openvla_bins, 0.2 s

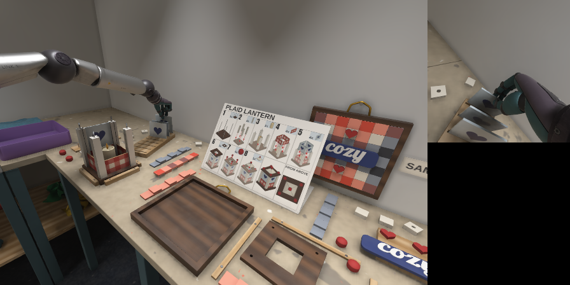R -284 -146 1130, 2 81 58, 31 -56 77, 0, tips 15 41 124, 24 54 125, 6 55 125, -10 40 63, -21 39 56. Base. Camera 466, 4 -91 -41

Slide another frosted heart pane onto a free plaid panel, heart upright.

129 126 126 128 128 128 1 128 128 128 128 128 128 129 127 127 128 128 127 128 128 128 128 128 128
